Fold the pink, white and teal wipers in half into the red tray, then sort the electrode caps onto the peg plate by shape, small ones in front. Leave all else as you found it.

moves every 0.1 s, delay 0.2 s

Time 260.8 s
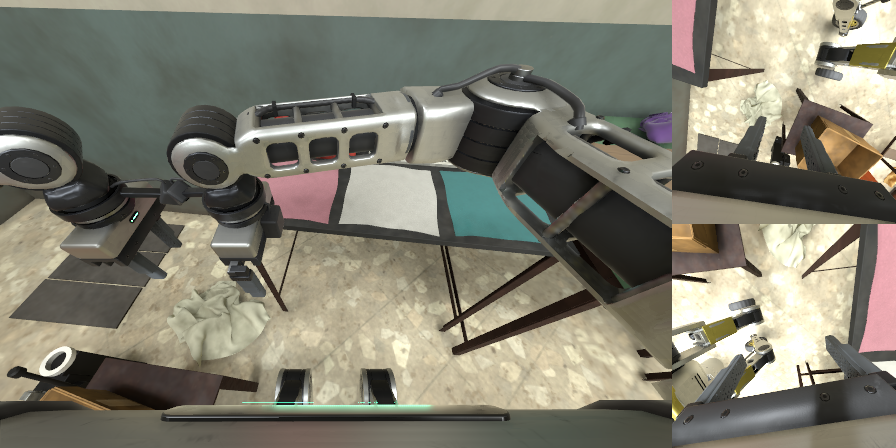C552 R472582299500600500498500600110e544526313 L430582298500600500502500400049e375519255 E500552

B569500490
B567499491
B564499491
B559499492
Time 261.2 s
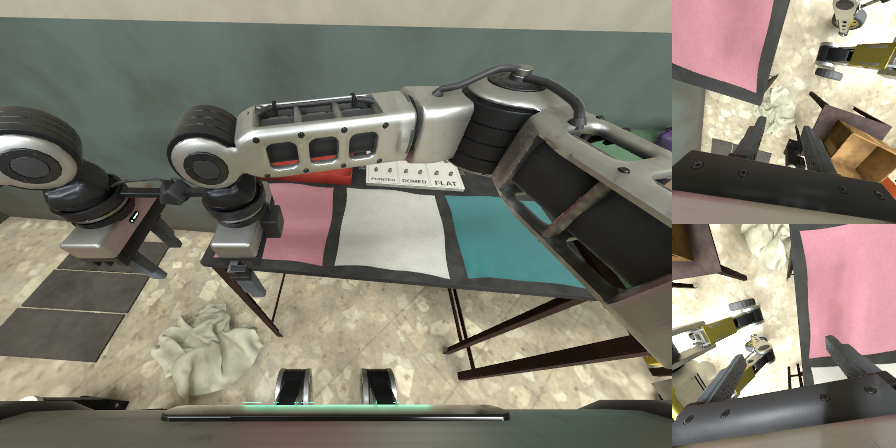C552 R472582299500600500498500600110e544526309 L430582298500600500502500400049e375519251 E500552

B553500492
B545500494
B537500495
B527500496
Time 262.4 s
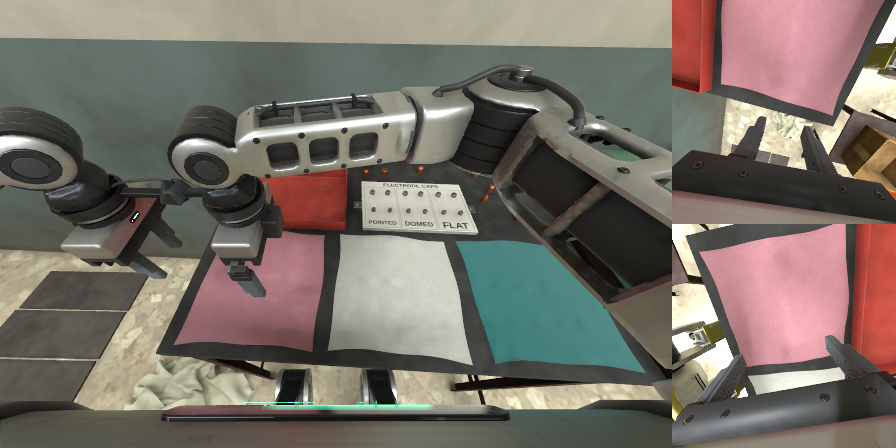C552 R473584299500600500499500600086e545527309 L431584298500600500501500400049e376518253 E500552

R518528501500502500500 L518528504500502500500
R518529502500502500485 L518529505500502500500
R517528502500502500500 L517528505500502500500
R514527501500502500500 L514526504
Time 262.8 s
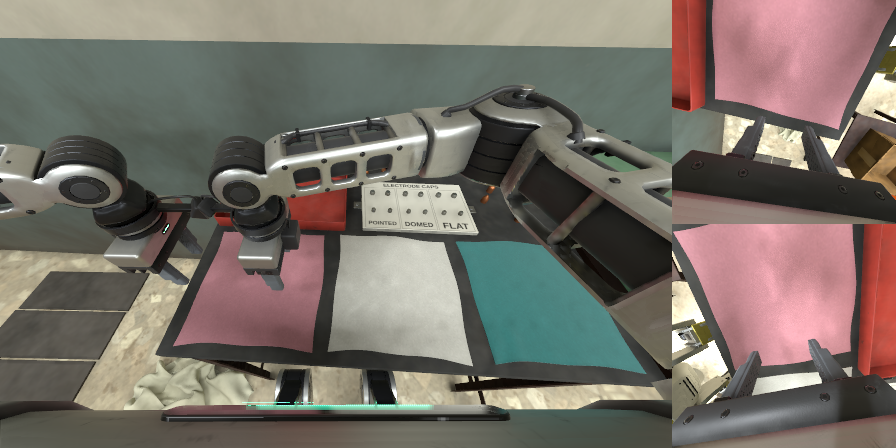C552 R479593299500600500501500600053e551533310 L437593300500600500499500400052e379519263 E500552

R508522501 L508522502
R503517500 L503517501e504504508
R500513500 L500512500e502501504
R500510500 L500509500
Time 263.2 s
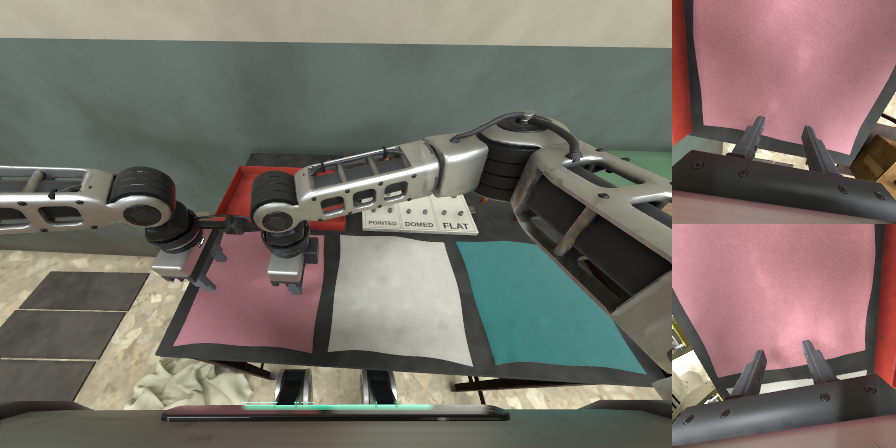C552 R484603300500600500503500600051e555538309 L441603301500600500497500400052e382521271 E500552

R500507500 L500507500500501500500
R500505500 L500505500
R500503500 L500503500
R500502500 L500502500
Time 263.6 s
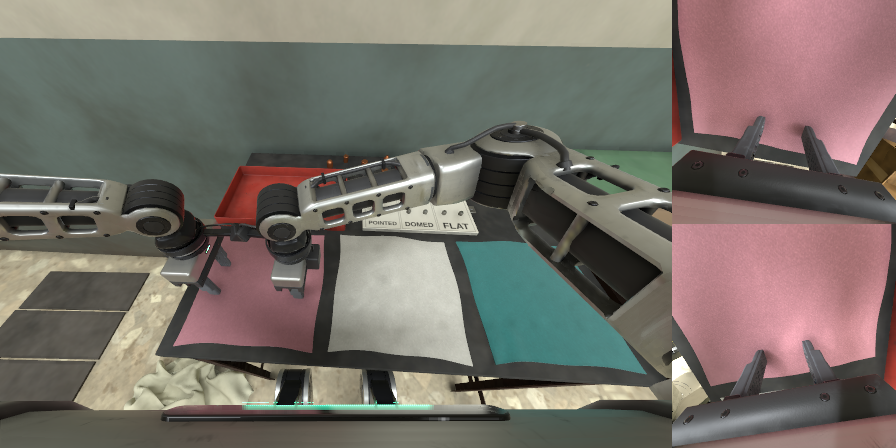C552 R484608300500600500503500600051e555540309 L442607301500600500496500400052e383522272 E500552

R500501500
L500501500500500500497
hold
hold
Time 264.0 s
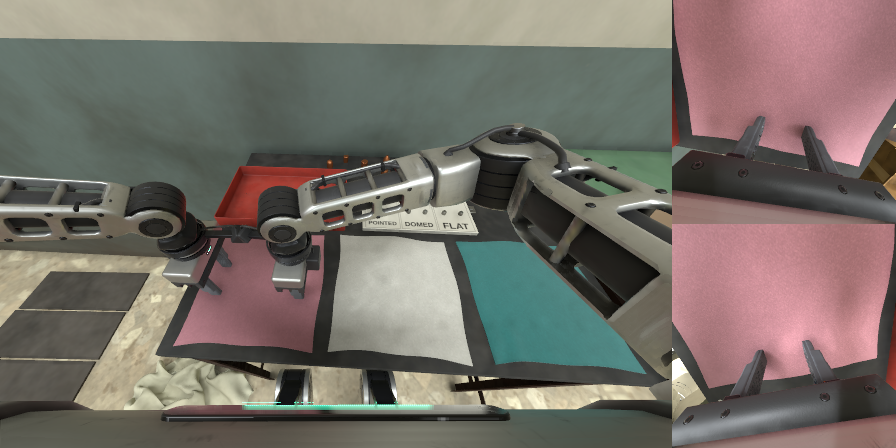C552 R484608300500600500503500600051e554540309 L441608301500600500496500400050e383522272 E500552

hold
hold
R500501500500500500490 L500501500500500500492
R500501500500500500490
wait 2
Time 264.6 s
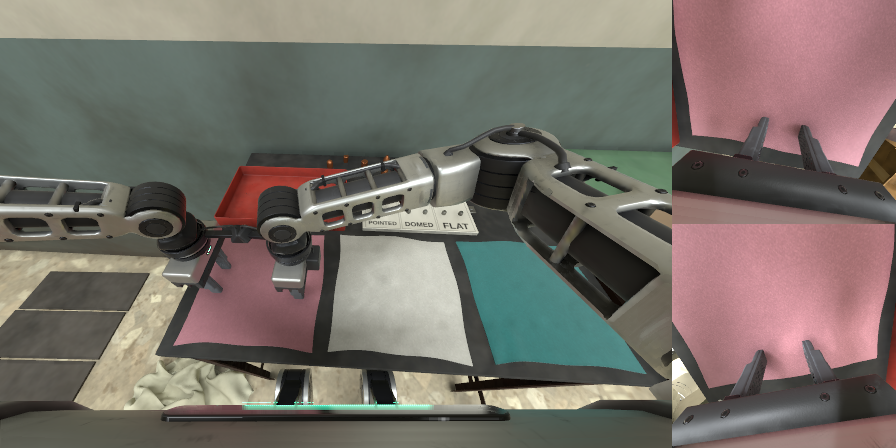C552 R484608300500600500503500600042e554540309 L442608301500600500496500400042e383522272 E500552

R500501500500500500493 L500501500500500500492
hold
hold
hold
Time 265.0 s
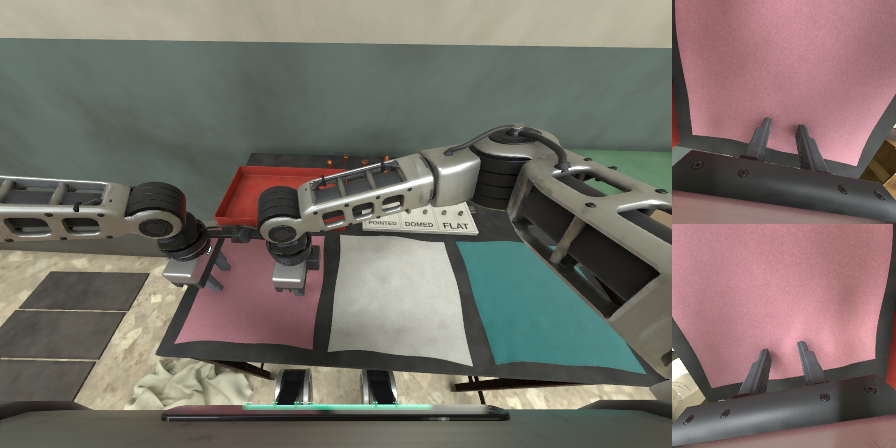C552 R484608300500600500503500600035e554540309 L442608301500600500496500400035e383522272 E500552

R500501500500500500492 L500501500500500500493
hold
hold
hold
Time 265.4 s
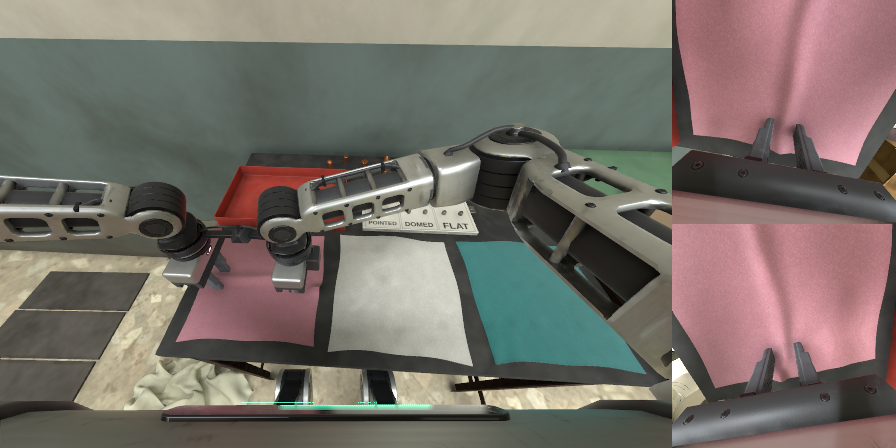C552 R484608300500600500503500600028e554540309 L442608301500600500496500400028e383522272 E500552

R500501500500500500493 L500501500500500499492
hold
L500501500500500500500
hold
R500501500500500500492 L500501500500500500493
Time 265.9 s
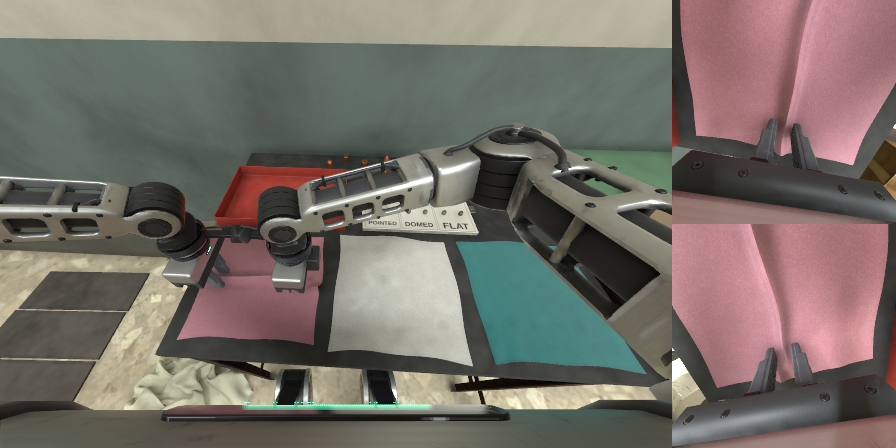C552 R484608300500600500503500600022e554540309 L442608301500600500496500400021e383522272 E500552

hold
hold
hold
R500501500500500500493 L499501500500500500493
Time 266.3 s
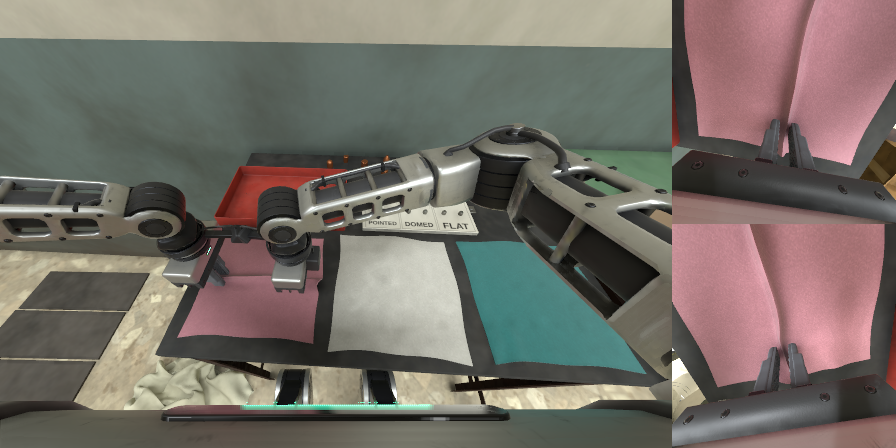C552 R484608300500600500503500600014e554540309 L442608301500600500496500400014e383522272 E500552

R500501500500500500493 L499501500500500500493
R500501500500500500505 L499501500500500500504
hold
R501501500500500500495 L500501500500500500495
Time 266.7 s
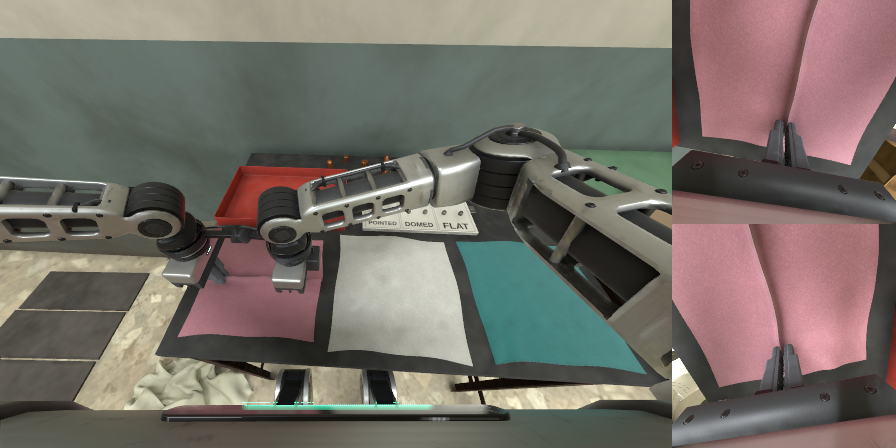C552 R484608300500600500503500600008e554540309 L442608301500600500496500400008e383522272 E500552

hold
hold
hold
hold
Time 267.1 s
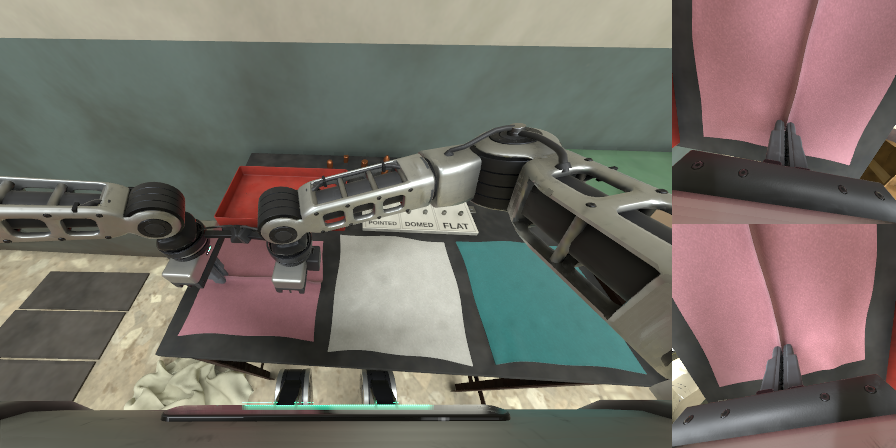C552 R484608300499600500503500600003e555540309 L442608301500600500496500400002e383522272 E500552

hold
R500498500 L500498500
R500494500 L500494500
R500487500 L500487500
R500481501e501485503 L500481500
R500474501501500500500e500482503 L500474501501500500500
R500468501502500499500 L500468501502500500500
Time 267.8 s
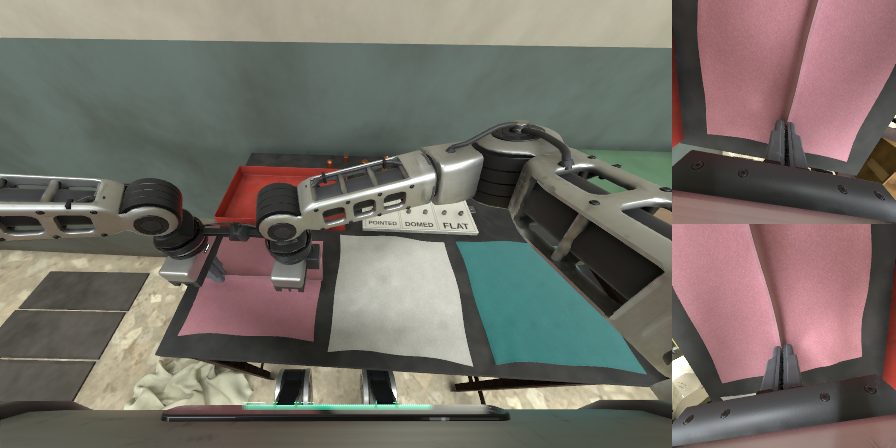C552 R484604300500600500503500600003e555536309 L442604301500600500496500400002e382521270 E500552

R501465501503500499500 L500465501503500500500
R500465501503500500500 L500466501503500500500
R500466503503500500500 L500467503503500500500
R501468505503500499500 L500468505503500500500
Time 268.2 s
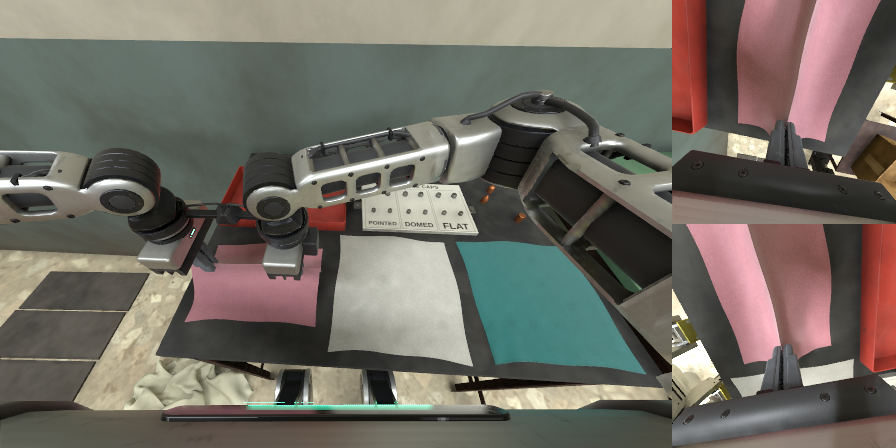C552 R484591300500600504503496600003e555529310 L442591302501600504496504400002e380517265 E500552

R501470509504500499500 L501470509504500500500
R502473514505500500500 L502473514505500500500e503486501
R503476523507500500500 L503476523507500500500e504488505
R504479531510500499500 L504478531509500500500e505491508
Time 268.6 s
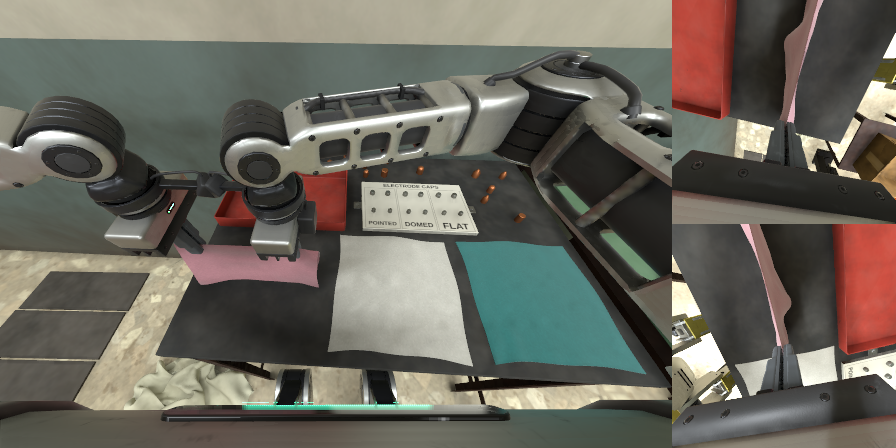C552 R484576304500599510503490599003e556521311 L442576305501599510496510401002e380513264 E500552

R504482536511500499500 L504482536510500500500e506492510
R505485539511500500500 L504485539511500499500
R505488541510500500500 L505488541511500499500
R505490542509500499500e503491499 L505491541510499500500
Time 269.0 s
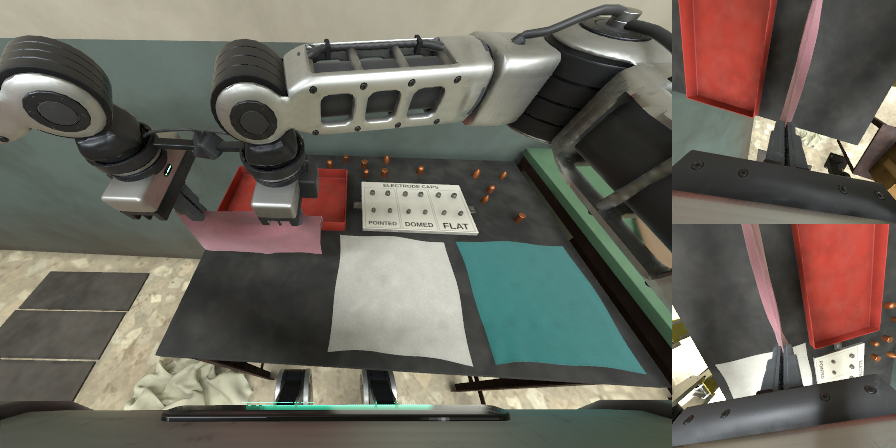C552 R486568316501597523503477597003e558515310 L443568318501598522496522403002e383509268 E500552

R505494542508500499500e503493499 L505494541508500500500
R505496542508500500500e503498500 L505496542507500499500
R505499541507500500500e502500500 L504498542507500499500
R505499541506500500500 L504499542507500500500
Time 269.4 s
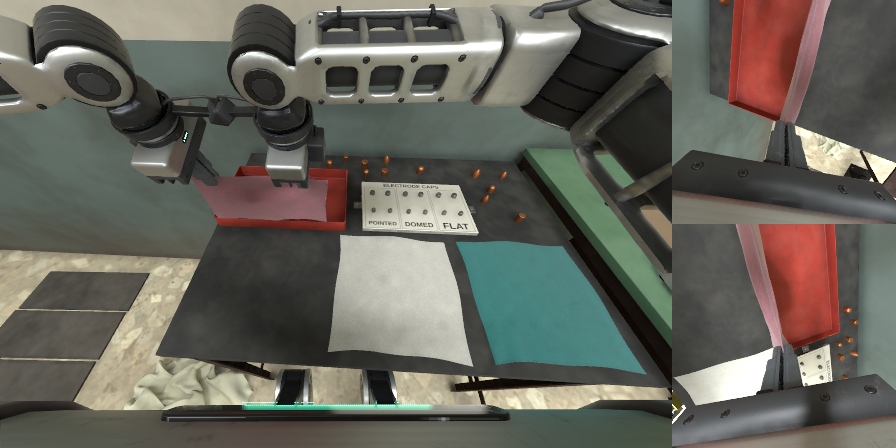C552 R488565334502594534503466594003e559513310 L445565335501594534496534406002e387507275 E500552

R504500542507500500500 L505500542507500500500
R504500542507500500500 L505500542507500500500
R504500540506500500500 L504500540506500500500e516500517
R504500537506500500500 L504500537506500500500e515500515
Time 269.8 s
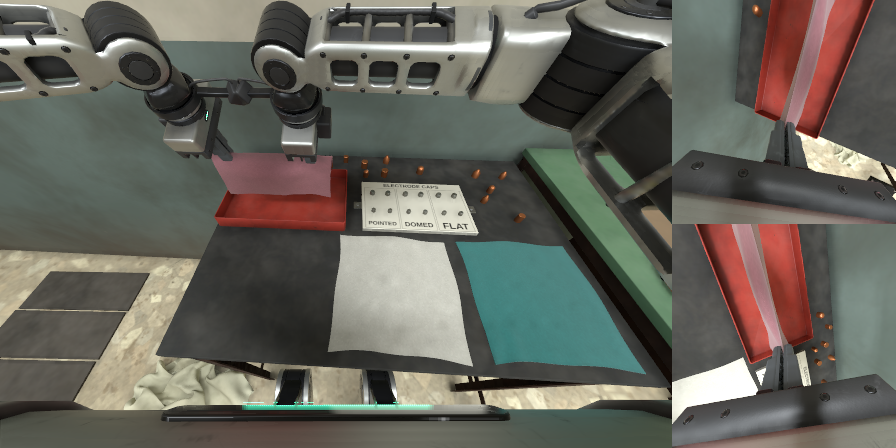C552 R490565354502590544503456590003e558514310 L447565355501590544497544410002e393508283 E500552

R503500528505500500500 L503500528505500500500e511501511
R502500517503500500500 L502500518
R501500508 L501499508502500500500
hold
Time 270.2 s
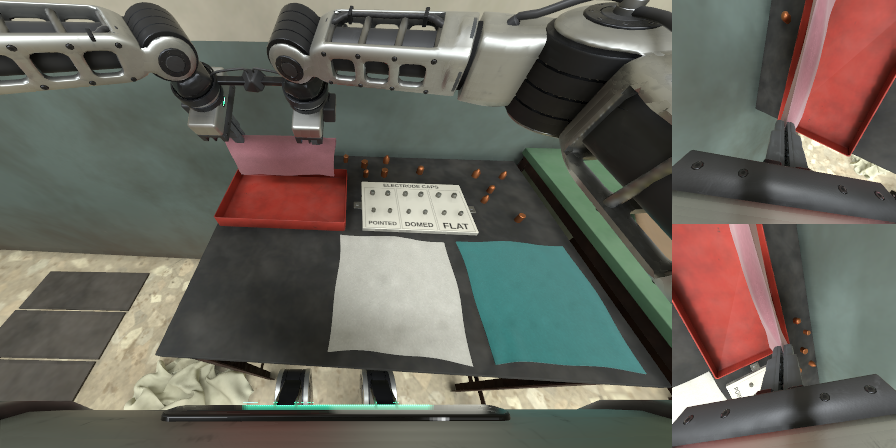C552 R491565366502587550503450587003e556515310 L448565368501587549497549413002e399508288 E500552

hold
L499500500
hold
hold
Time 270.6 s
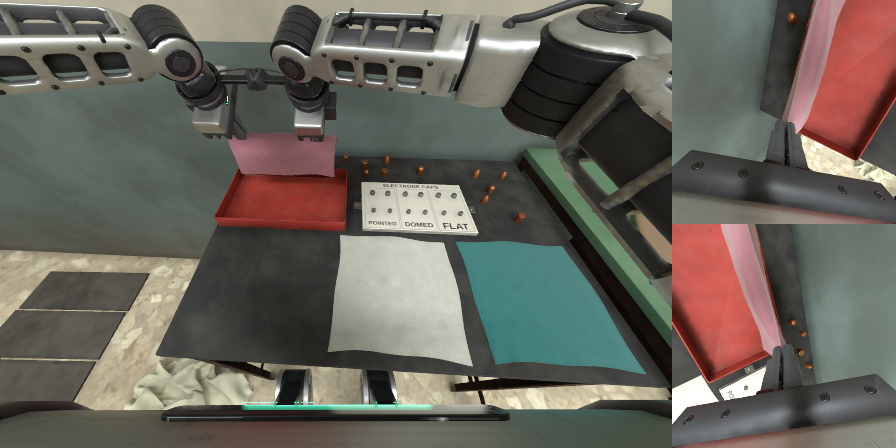C552 R491565367502587550503450587003e556515310 L449565368501586550497550414002e399508289 E500552

hold
hold
hold
hold
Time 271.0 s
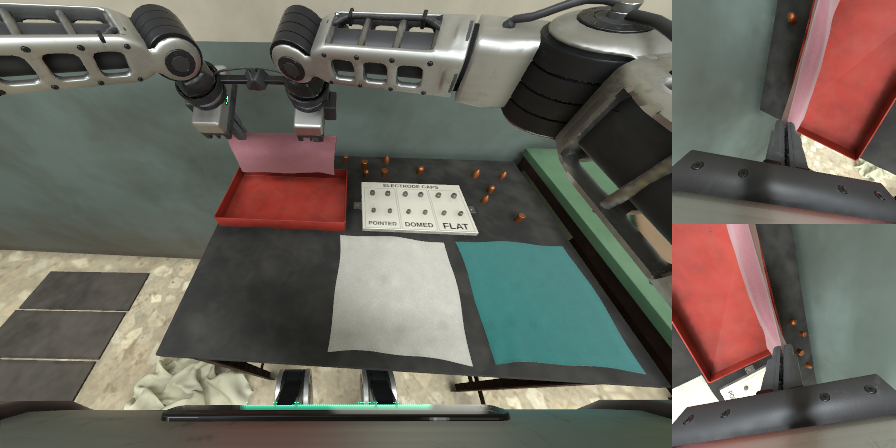C552 R491565367501587550503450587003e556515310 L448565368501586550497550414002e399508288 E500552

hold
hold
hold
R500502502 L500502503
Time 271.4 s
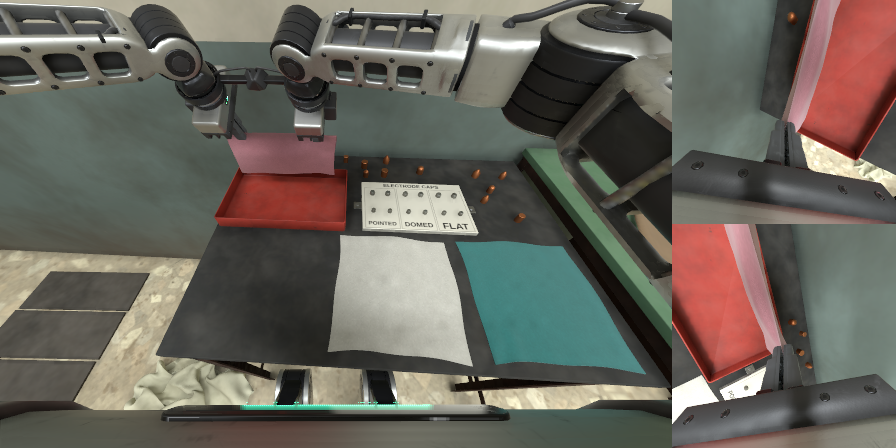C552 R491565367501587550503450587003e556515310 L448565368501586550497550414002e399508288 E500552

R500504506501500500500 L500505506
R501509511 L501509510501500500500
R501513515501500500500 L501512514
R501515517502500500500 L501514518502500500500
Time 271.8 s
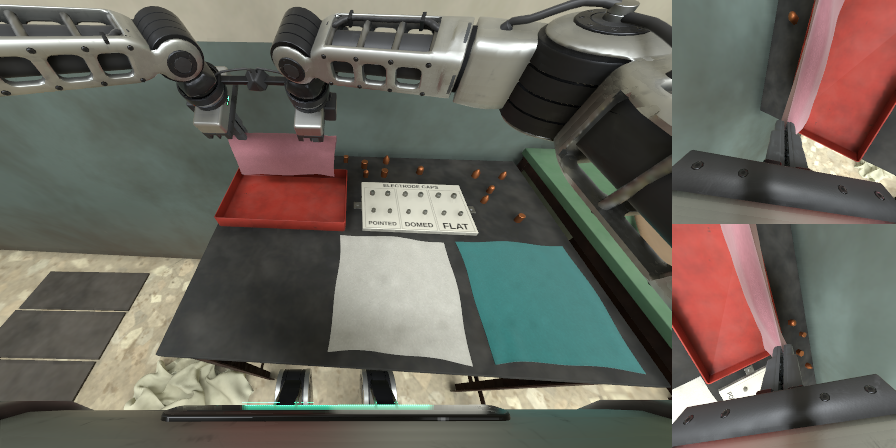C552 R491566369501586551503449586003e555516310 L448566370501586550497550414002e400509290 E500552

R501515518 L501516519502500500500
R501516516502500500500 L501516516502500500500
R500516512 L500515512
R500515506 L500515506501500500500
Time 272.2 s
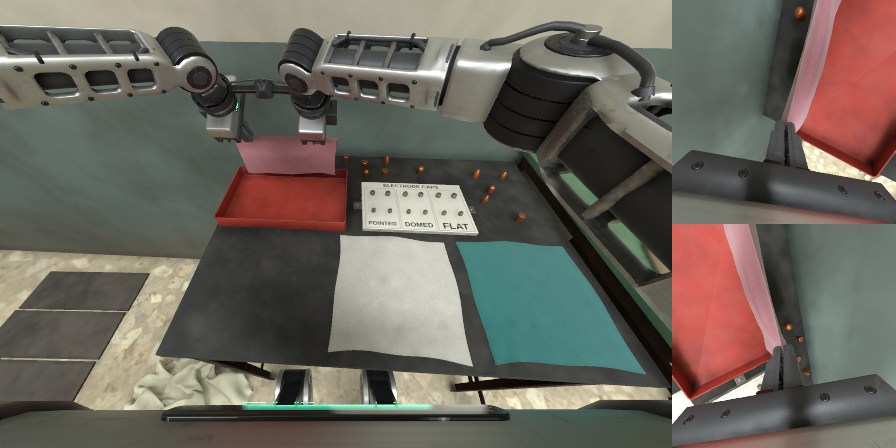C552 R491572376502585552503448585003e552521310 L449572377502585552497552415002e404513294 E500552

R500514501 L500514502
R500514497 L500514496
R500514493e502502500 L500513493e497503498
R499513490 L499513490e496500497
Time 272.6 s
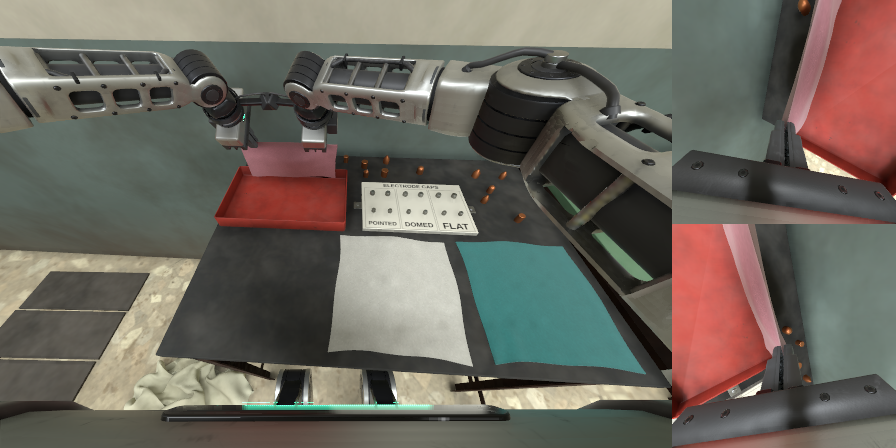C552 R491579378502585553503447585003e551525310 L449579379502585553497553415002e404516295 E500552

R499511488 L499512488
R500511486499500500500 L499511486499500500500
R500511486 L500512486
R499512486 L499512487
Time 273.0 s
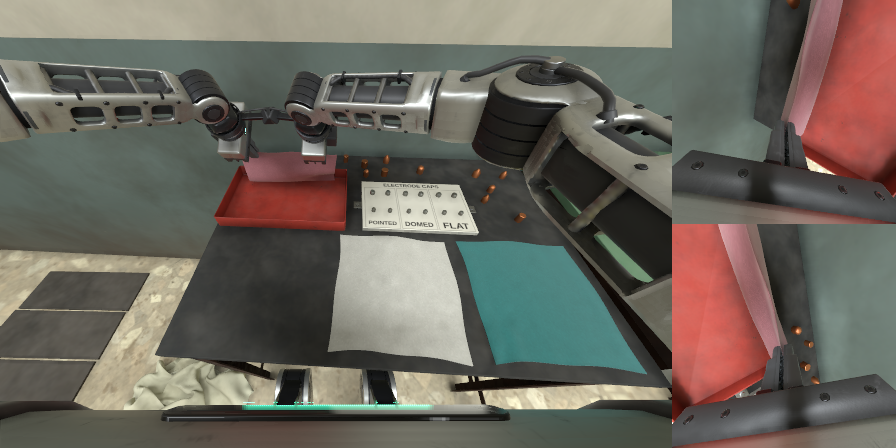C552 R491584374501585553503447585003e553525311 L449583375502585553497553415002e402517293 E500552

R499512487 L499512487
R500512487499500500500 L499512486
R500512487 L500512486499500500500
R499512486 L499511486
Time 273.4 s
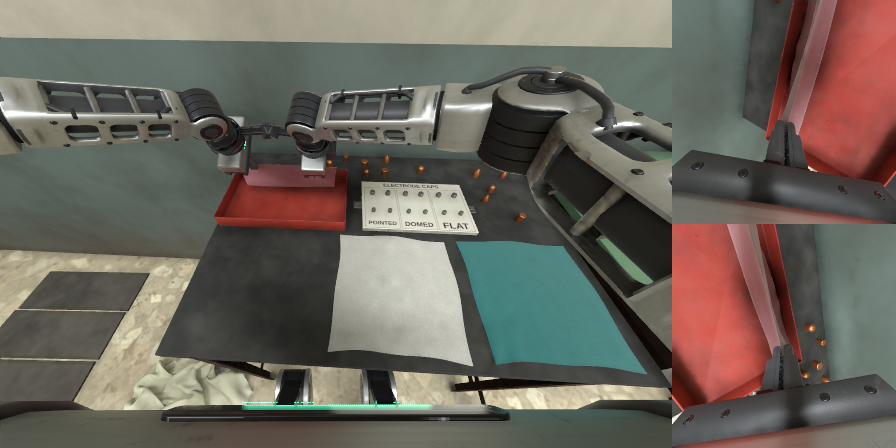C552 R491589368502585552503448585003e555527311 L449588369502585552497552415002e400518291 E500552

R499511486 L499511487
R499511486499500500500 L499512486
R500512487 L500512486499500500500
R500512487 L499512487
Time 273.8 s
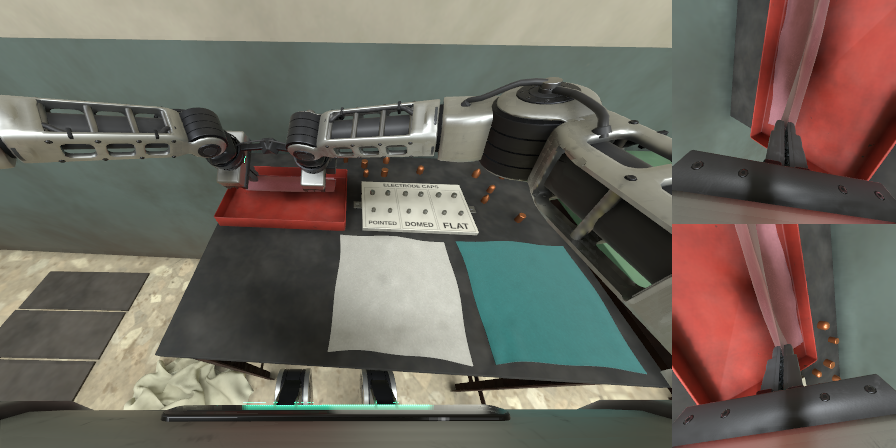C552 R491594361501586551503449586003e556530310 L448594363502586552497552414002e397521289 E500552

R500511487 L499511487
R499511486499500500500 L499512486
R499512486 L499512487499500500500
R499512487 L500511488
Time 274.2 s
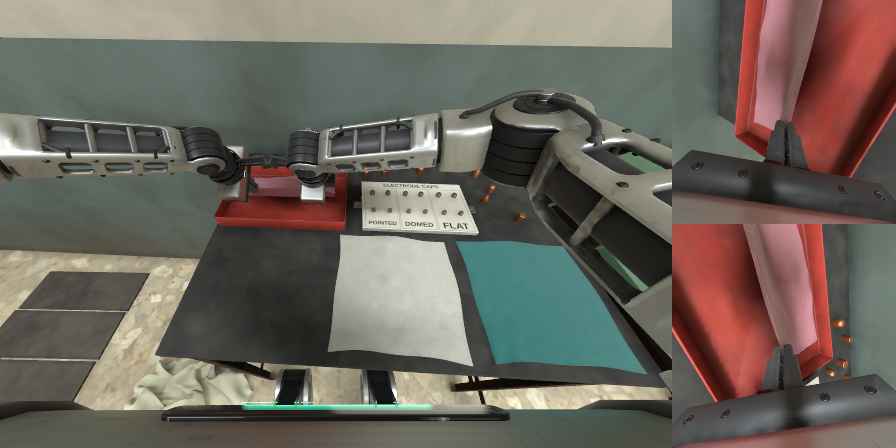C552 R490599356501586551503449586003e557532310 L448599357502586551497551414002e395523288 E500552

R499510488e498501500 L500510488
R500507491e499500500 L499508491
R499504495 L499504495
R500503498 L500502497
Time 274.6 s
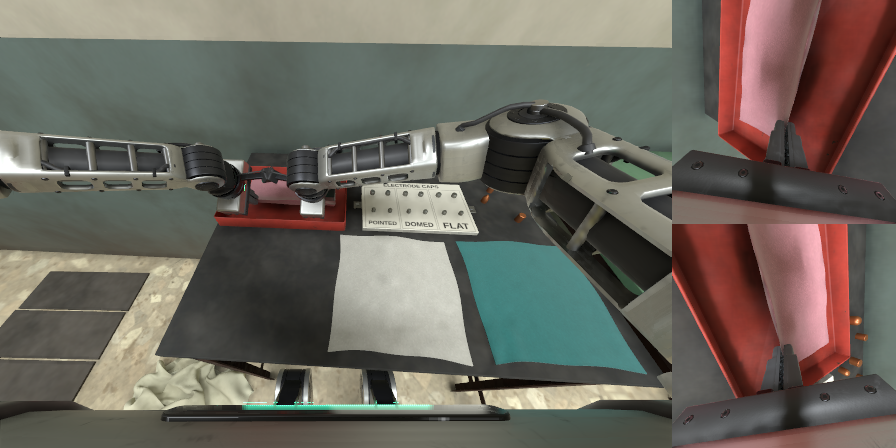C552 R490603351501586551503449586003e557533310 L448603352501586550497550414002e394525286 E500552

hold
hold
hold
R500500500500500500518 L500500500500500500518
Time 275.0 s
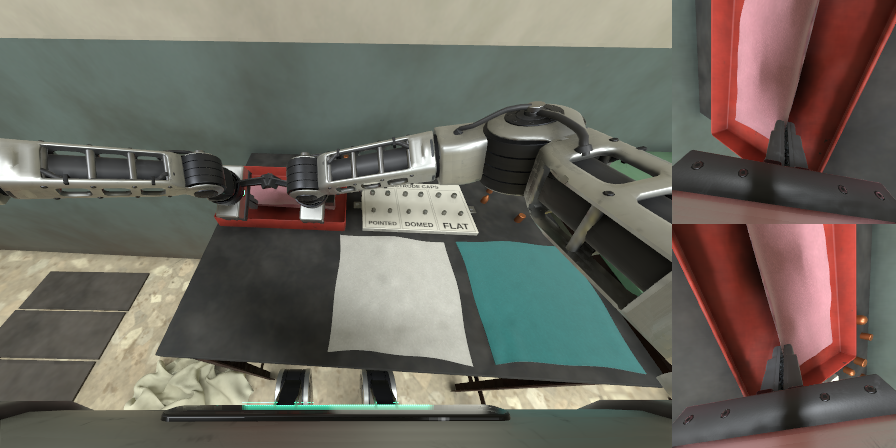C552 R490604350501586550503450586003e557534310 L448604351502586550497550414002e394525286 E500552

hold
hold
hold
R500499499 L501499500
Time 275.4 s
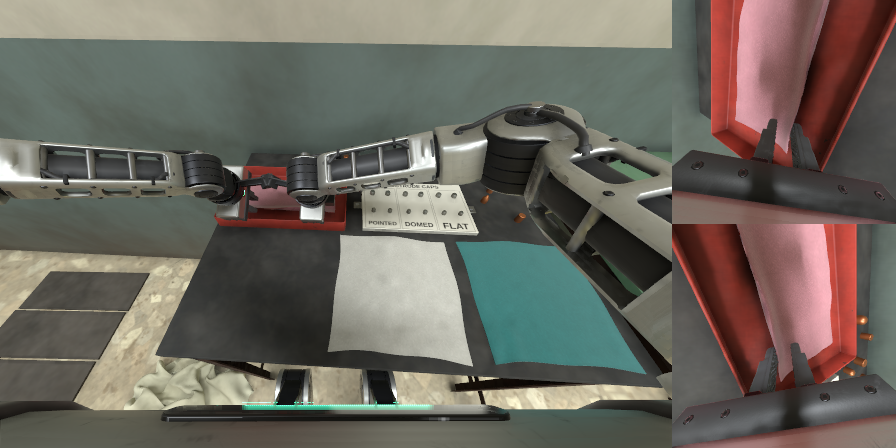C552 R490604350501586550503450586021e557534310 L448604351502586550497550414020e394525286 E500552

R500497498499500500500 L500497499
R500493497 L500493497499500500500
R500489495499500500500 L500489495498500500500
R500486493498500500500 L500485494498500500500
R501484493498500500500 L500484492498500500500e497488496
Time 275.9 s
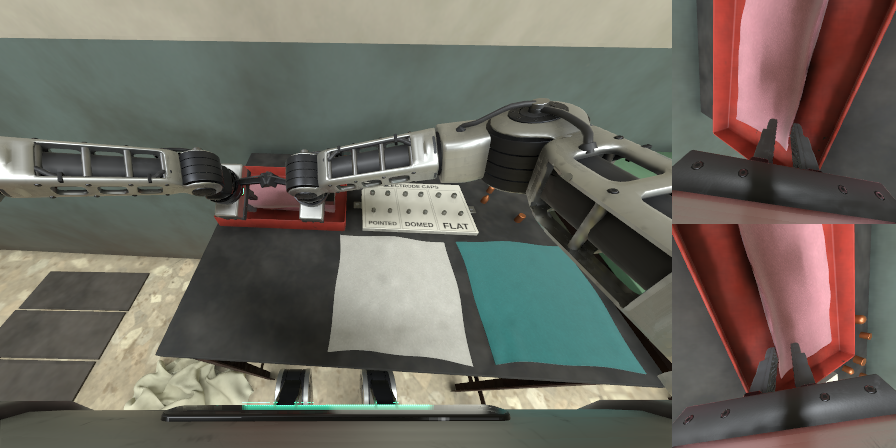C552 R490601349501587549503451587021e558533310 L448601350502587549497549413020e393524285 E500552

R503480490496500500509 L503481490496500500509
R507476486492500500500 L507476486493500500500
R509473484490500500512 L509473484490500501517
R510474483490500500500 L510474483490500501500
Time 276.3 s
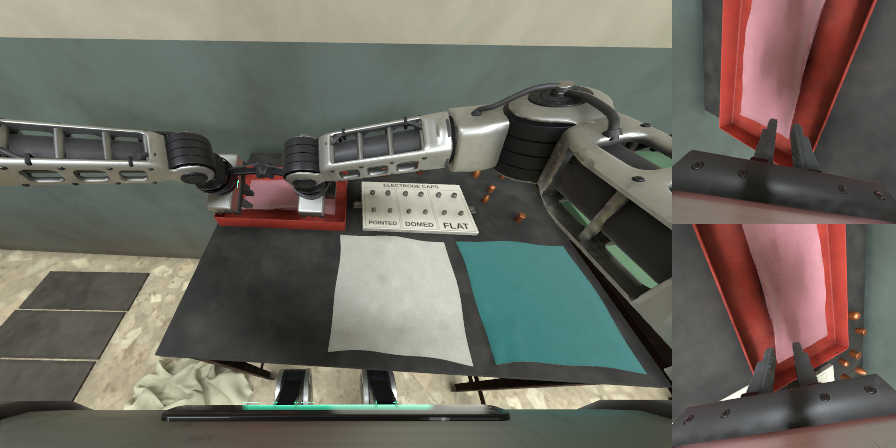C552 R492593344501590543503457590030e561528311 L449593346502590544497544410029e392518284 E500552

R508478486492500500503 L509479486491500500503
R506485491494500500500 L507485490494500500500
R503492495496500500500 L503492495496500500500
L501497498
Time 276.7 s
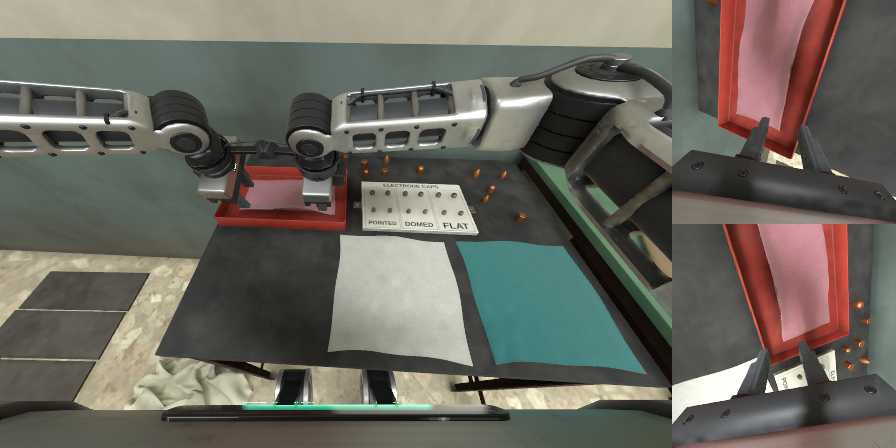C552 R495583338501595532503468595040e566524310 L453583340501595532497532405040e393513284 E500552

hold
hold
R506502496499500500500 L506501497
R513503491498501500503e513499499 L513503493498500500503
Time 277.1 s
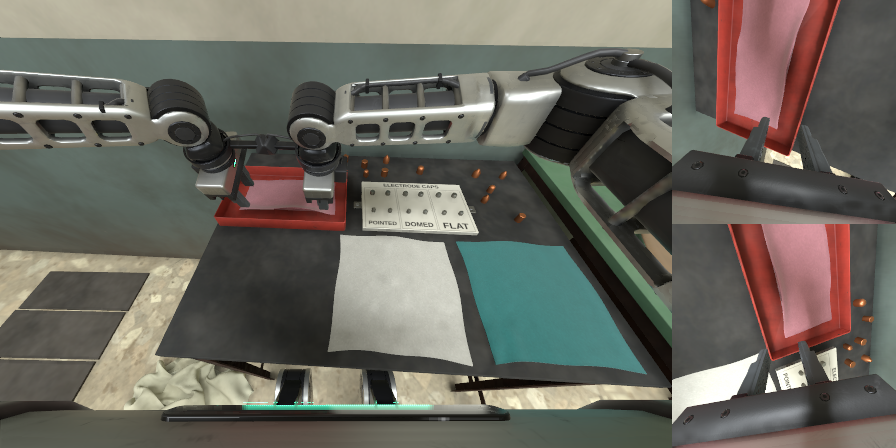C552 R496583338501595531503469595040e566523310 L453583339501595531497531405040e393513285 E500552

R524505484497501500500e524499497 L524505485496501501500
R532506479495501501505e533500494 L532507479495501501500
R538507475494501501500 L538508475494501501500
R540507473494501500500 L540507475494501500503
